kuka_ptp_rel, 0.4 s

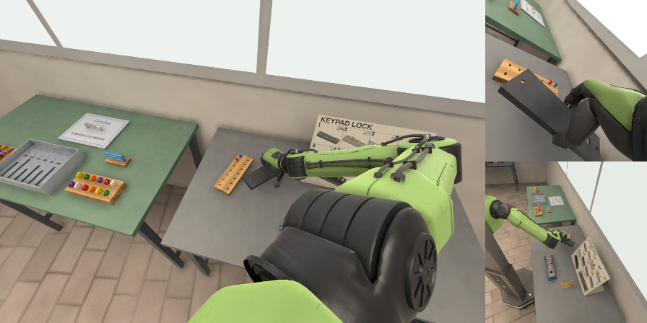R joints -40 69 107 -36 69, 362 -486 122, 8 -23 -97, 97 -19 13, 52, tips 16 11 124, 24 78 126, 7 78 125, -10 43 56. Torso joints 885. Base. Head -46 52. Camera 103 -55 783, 43 -45 -78, -72 -70 0

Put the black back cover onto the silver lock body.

PTP_REL {A1 4.31, A2 -8.22, A3 5.49, A4 -18.37, A5 2.22}
GRIP(37.8)
